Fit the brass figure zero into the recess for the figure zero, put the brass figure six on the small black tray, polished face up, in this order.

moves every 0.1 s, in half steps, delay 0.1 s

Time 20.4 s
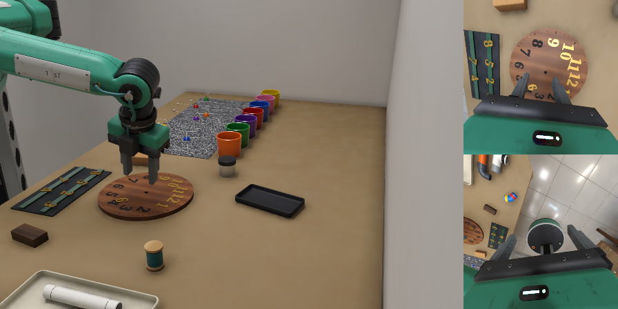C524 R339533404500600500403500474110e248495421 L449597450491596525589519459049e367520448

L489498490488536500500e486470504
L489496490489538502505e494450506
L490496492489538502500e495446508
L488498493489536502500e495454508
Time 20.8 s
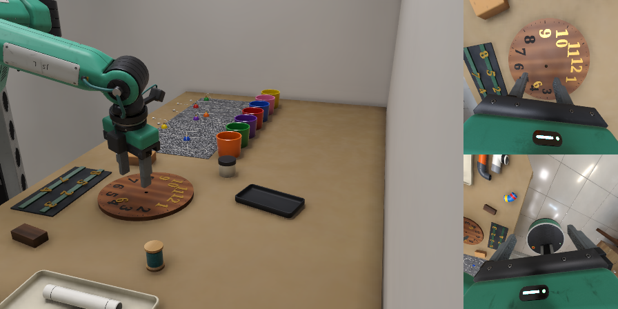C524 R339533404500600500403500474110e248495421 L447596448496598519574516435054e363514449

L487500491489536502500e495460508
L487498491491538501500e500466507
L487500491491536501500e500468507
L487500491488536500500e506460510
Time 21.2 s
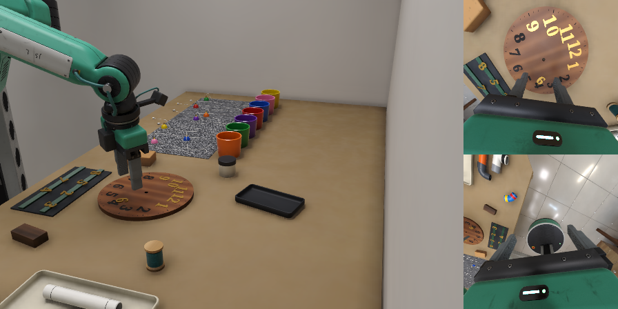C524 R339533404500600500403500474110e248495421 L444597446499599513554511416054e362504451

L487500491488536500500e515454512
L487500491489536502500e511464510
L487500491489536502500e506478506
L488502493491534501500e503486505
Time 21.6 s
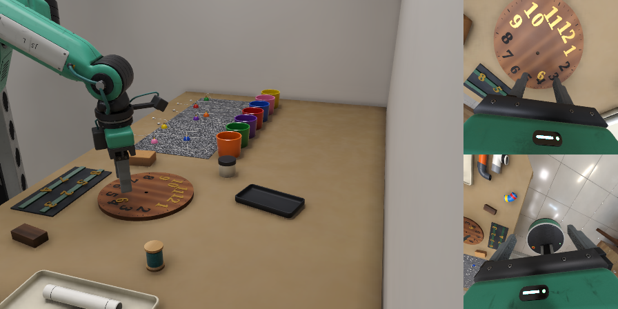C524 R339533405500600500403500474110e248495421 L442597444500600505529505405054e363495454

L491502494493526500500e502490503
L492500495494518502500e506496501
hold
hold
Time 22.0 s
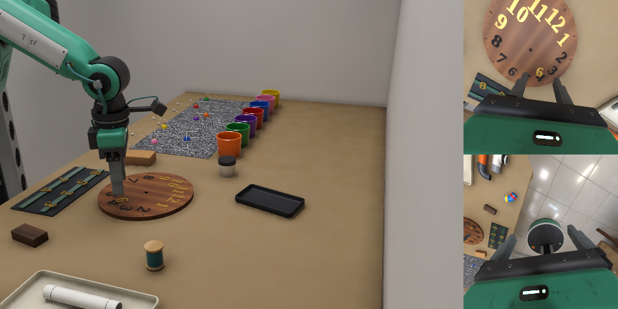C524 R339533404500600500403500474110e248495421 L440598443500600500512500401054e364492455

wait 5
R499496503 L502500503
hold
hold
hold
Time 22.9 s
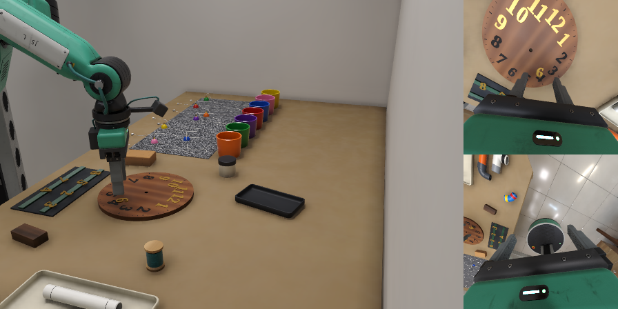C524 R339533405500600500403500474110e248495421 L440598443500600500513500401054e364492454

L499508503499502498482
L500520504499504498470
L502526506
R499498503 L502524506500502500500
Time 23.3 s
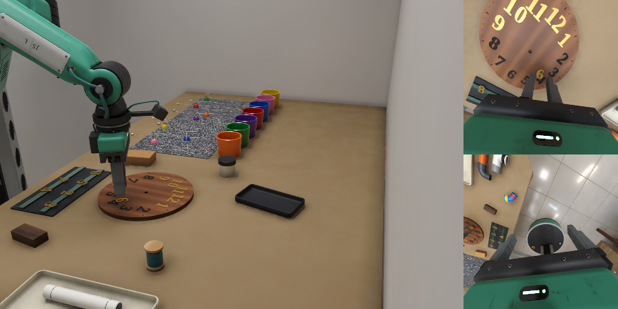C524 R339533405500600500403500474110e248495421 L441601443500600500511500401024e365493454

L500520504
L499518503
L498516501
L498514501
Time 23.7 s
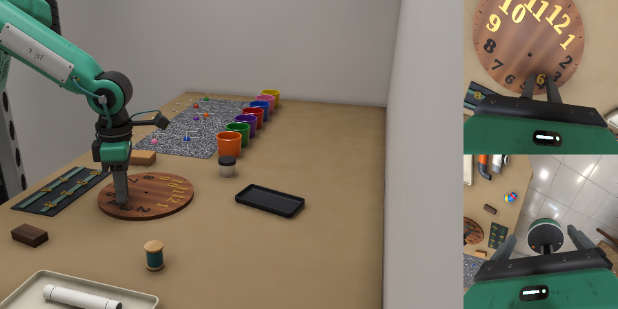C524 R339533405500600500403500474110e248495421 L441605444500600500510500401024e366496453

hold
hold
L499504503500500500476
hold
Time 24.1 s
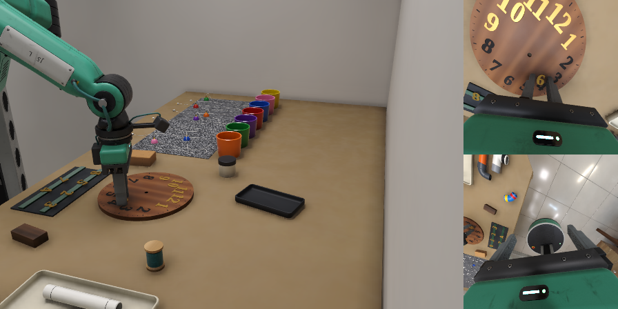C524 R338533405500600500403500474110e248495421 L441606444500600500510500401024e367497453

hold
hold
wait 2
L503486501498498501500
L512468500497496499500
